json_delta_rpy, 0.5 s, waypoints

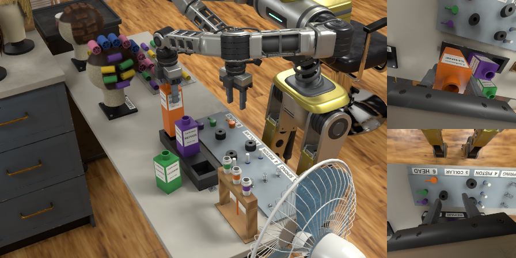R 248 -27 937, 0 0 -100, -26 97 0, 50. L 445 -118 985, 0 1 -100, 0 100 1, 58. Base. Camera 1038 1428 1979, -32 -76 -57, -90 44 -7

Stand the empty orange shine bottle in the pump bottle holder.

{"left": {"position": {"x": -0.2, "y": 1.4, "z": -17.8}, "rotation": {"roll": -0.4, "pitch": 0.3, "yaw": -1.0}, "grip": 0.49}, "base": {"forward": -0.2, "left": 0.0, "turn_left": 0.0}}
